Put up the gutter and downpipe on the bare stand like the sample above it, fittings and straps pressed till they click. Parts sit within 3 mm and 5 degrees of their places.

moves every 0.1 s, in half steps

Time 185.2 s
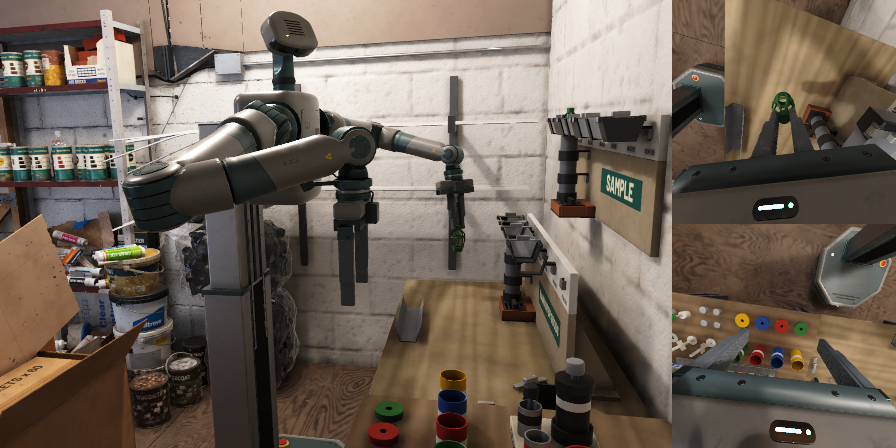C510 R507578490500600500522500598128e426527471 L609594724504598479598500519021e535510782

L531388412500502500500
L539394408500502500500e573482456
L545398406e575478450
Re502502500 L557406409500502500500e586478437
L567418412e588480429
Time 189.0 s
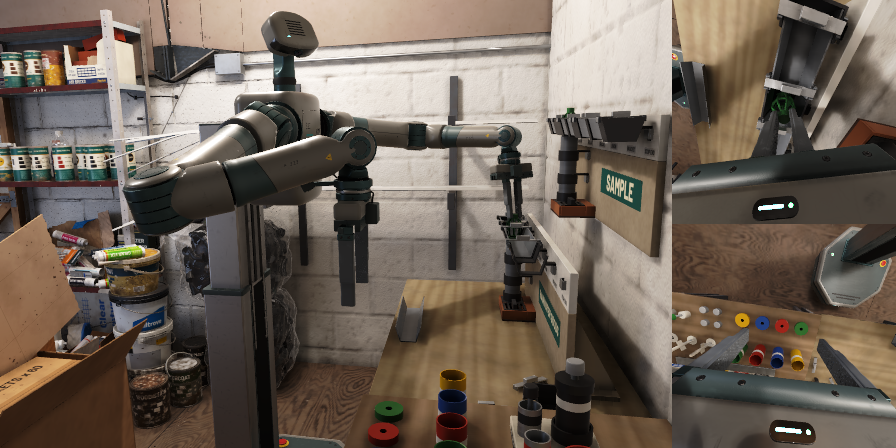C510 R507578490500600500522500598128e426529472 L646580687504598480598500518021e572512747

hold
L498504502
hold
hold
L498502502
L496498502500500500515
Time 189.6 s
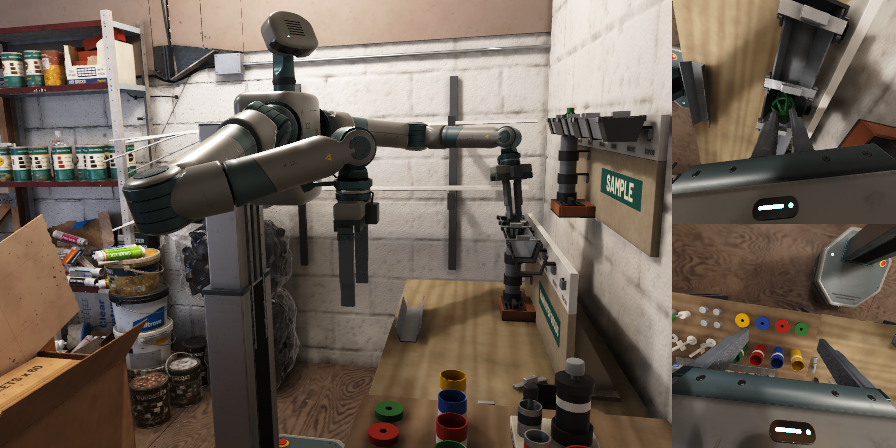C510 R507578490500600500522500598128e426528472 L646581687504598480598500518023e572513747

hold
hold
hold
L498492502
L496474506
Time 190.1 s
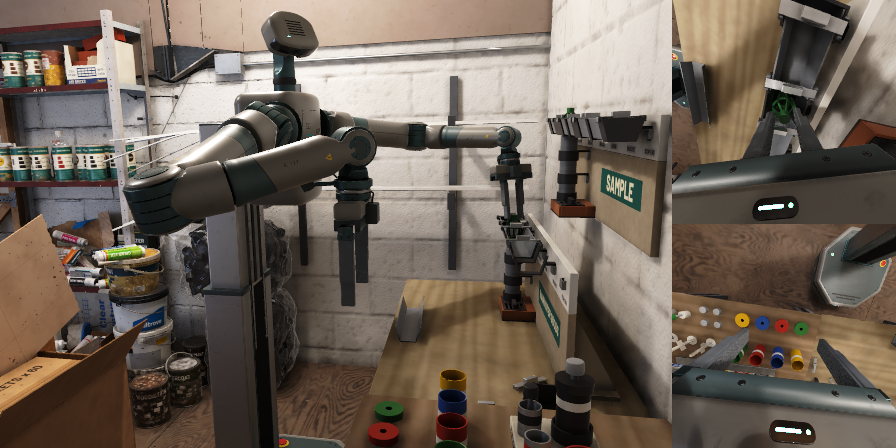C510 R507578490500600500522500598128e426529472 L646581687504598480598500518036e572513748

L489454509500502500500
L464450506502508498500e487470523
L430462498504518498500
L398478488508530496500
L379492483512542497500
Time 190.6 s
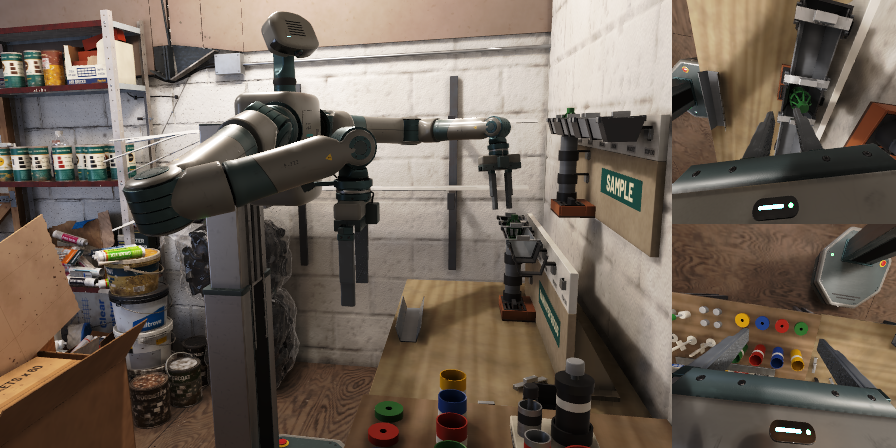C510 R507578490500600500522500598128e426529472 L633573687504598483600497506036e568508754

L367502477514552495500
L359508474516560497500
L353512474516564499500
L351512478518564501500
L353512480516560501500e494496508
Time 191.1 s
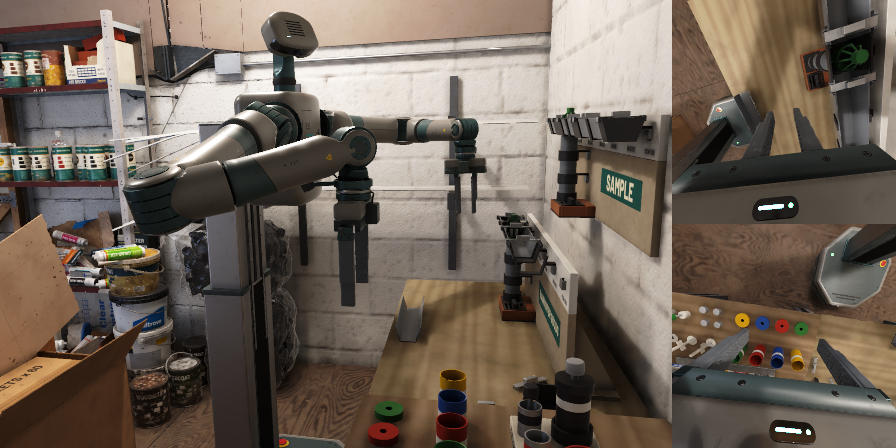C510 R507578490500600500522500598128e426529471 L602575681502600495592496460036e562508761

L361510484512550503500
L382506492508536502500
L410504499504520504500
L448504501502510502500
L476502503
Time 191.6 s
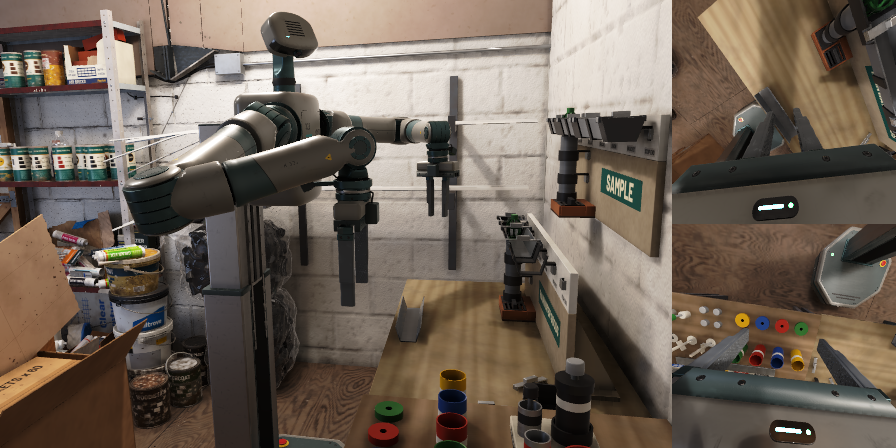C510 R507578490500600500522500598128e426529471 L581576680501600500581499441036e560508763

hold
hold
hold
B500500501
B501501511
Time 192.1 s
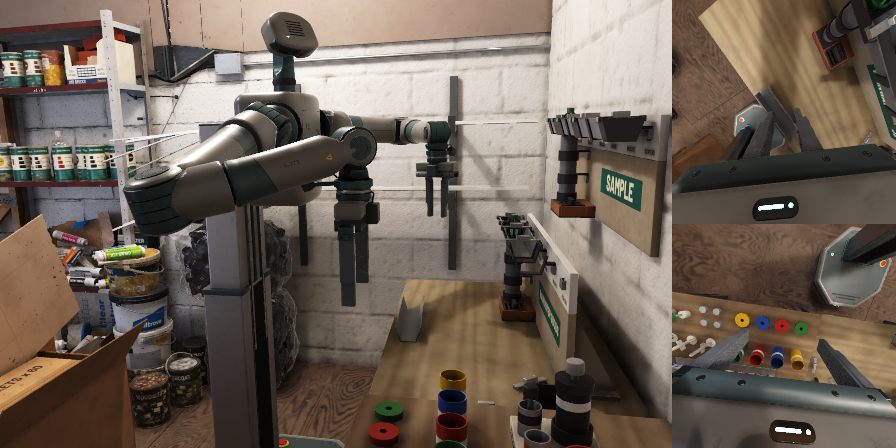C510 R508578490500600500522500598128e426529471 L581576680500600500581500441036e560508763

B501502529
B502503544
B502504548
B502503540
B501502523
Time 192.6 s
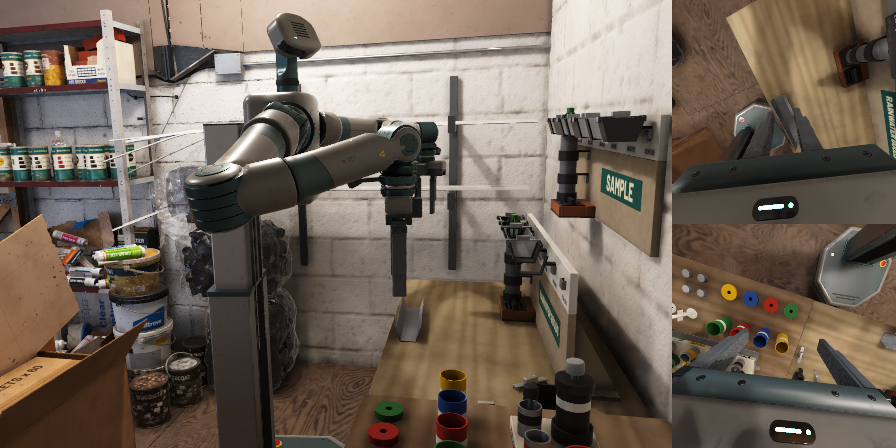C510 R529577502500600500507500600128e451528471 L574577701500600499589500454036e542508778

hold
L496496494
hold
hold
hold
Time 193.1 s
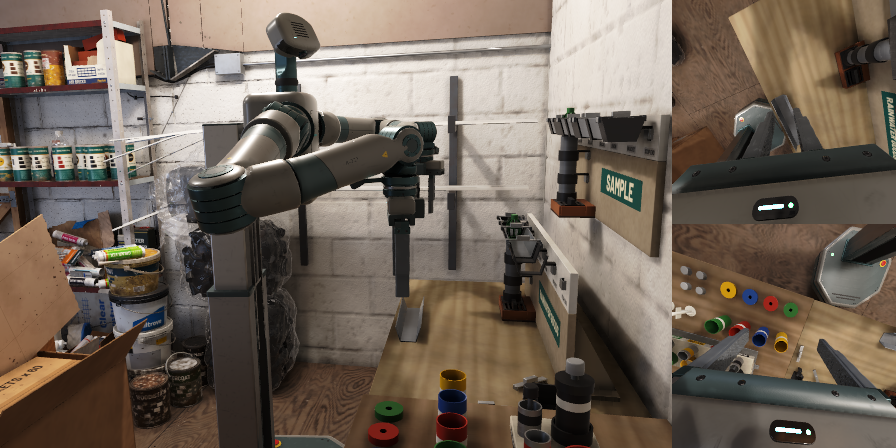C510 R529578501500600500507500600128e452529471 L573576700500600500589500454036e541508779

hold
hold
hold
hold
R498504500 L498504500
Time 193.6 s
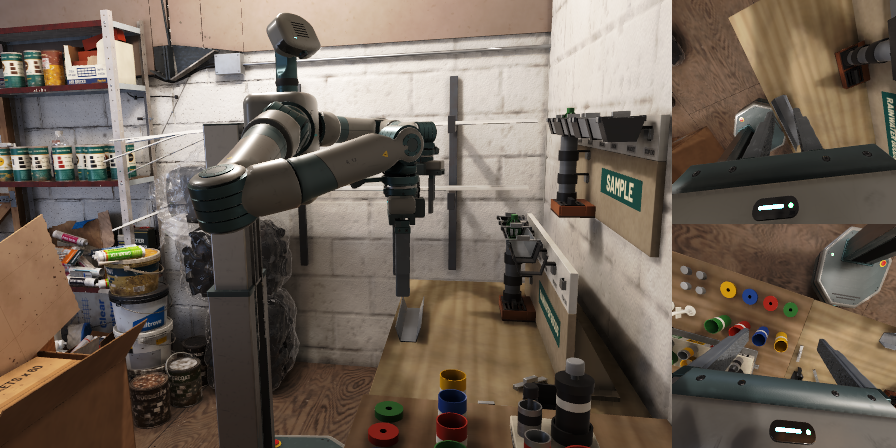C510 R529578501500600500507500600128e453529471 L574576700500600500589500454036e541508779

R498516502e502514498 L498516502e502518498
R498534502e502532498 L498534502e502538498
R498550502e502548498 L498552502e502552500
R498560500e502554500 L498562502e502558498
R498560500e502554500 L498562502e502558498
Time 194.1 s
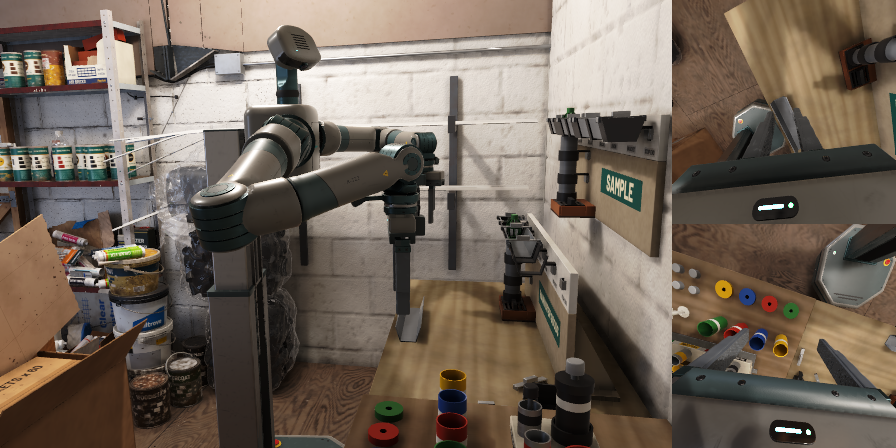C510 R530588501500600500507500600128e452536471 L574586700500600500589500454036e541516779

R498558502e502554500 L498558502e502558498
R498550502e502550500 L498550500e502554498
R498542502e502544498 L498544500e502548498
R498528502e504536496 L498530500e502538498
L498514502
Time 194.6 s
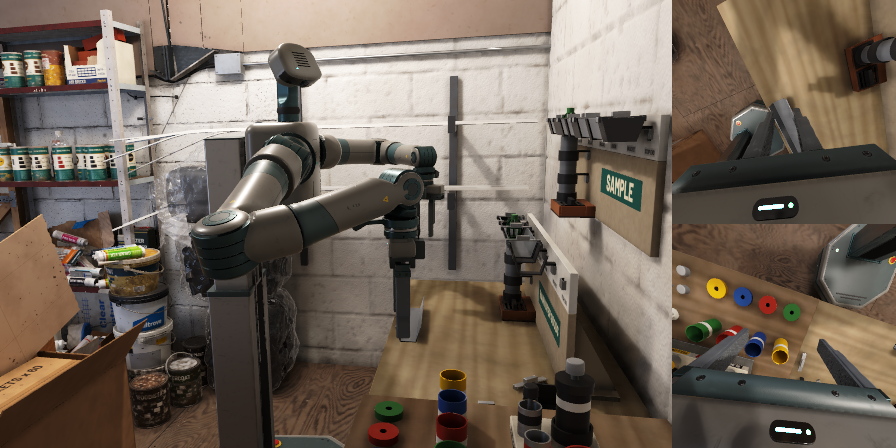C510 R529598501500600500507500600128e452548471 L574597700500600500589500454036e541527779

hold
hold
hold
hold
hold
R507484518
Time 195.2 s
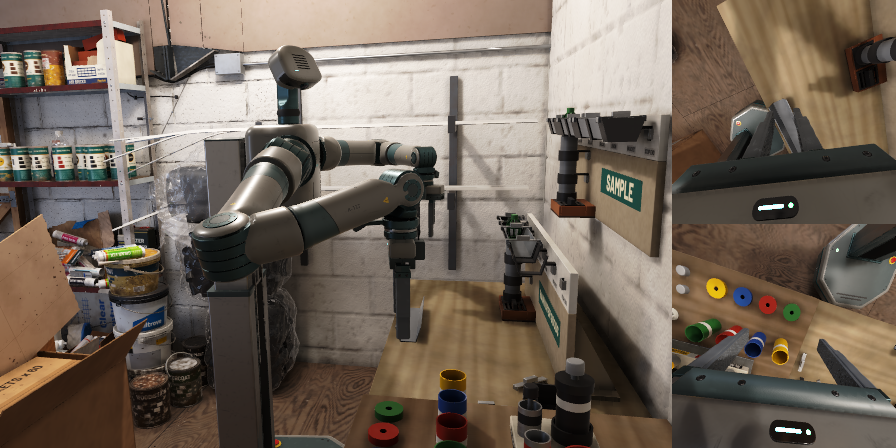C510 R530598502500600500507500600128e453549471 L574597700500600500589500454036e541528779

R518464541
R534442566
R544428583
R547420595
R549416599e612294512
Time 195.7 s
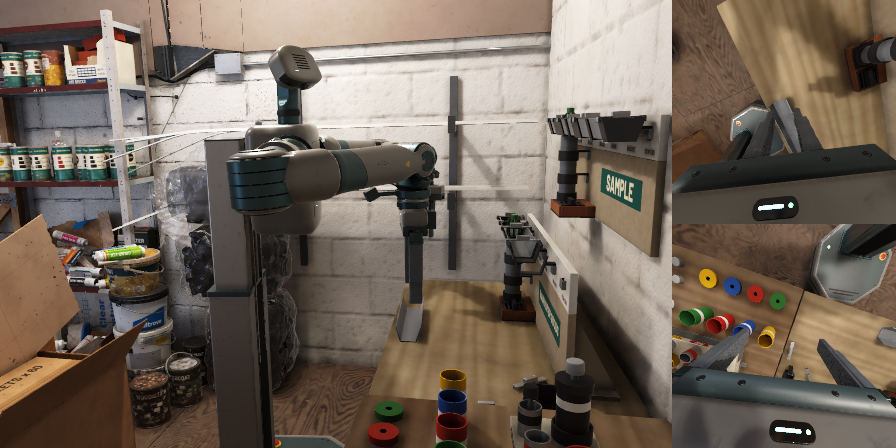C510 R539584517500600499507501600128e468521466 L574597700500600500589500454036e541528779

R548414603e612310532
R550414607e612334548
R552412607e607350562
R554412605e602366574
R561414601e594382577
